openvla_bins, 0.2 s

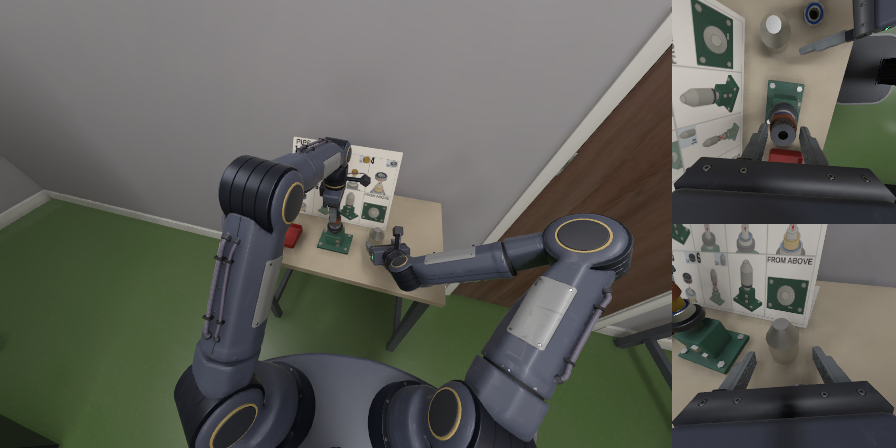R 155 68 777, -9 -25 96, 99 -8 7, 80. L -3 -35 742, 0 66 75, -23 73 -65, 44. Base. Head 7 48. Camera 691, 0 -66 -75

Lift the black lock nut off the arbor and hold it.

128 128 128 128 128 128 186 128 128 128 128 132 133 102 128 128 128 128 128
